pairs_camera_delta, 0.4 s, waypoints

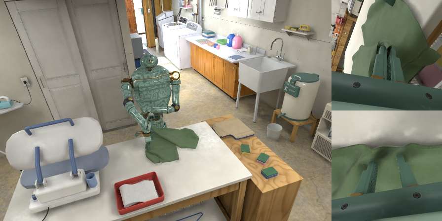R -138 305 1754, 9 89 45, -22 -42 88, 35. L -124 149 1929, 24 74 -62, -28 67 69, 3. Base. Camera 1162, -8 -86 -51

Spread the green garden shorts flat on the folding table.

R: position x=+0 y=+1 z=+0 rotation rx=-0.1 ry=+0.0 rz=+0.0 | L: position x=-4 y=+17 z=+12 rotation rx=+3.2 ry=+9.9 rz=-8.2 grip=-3 | base forward=+0 left=+0 turn_left=+0.0
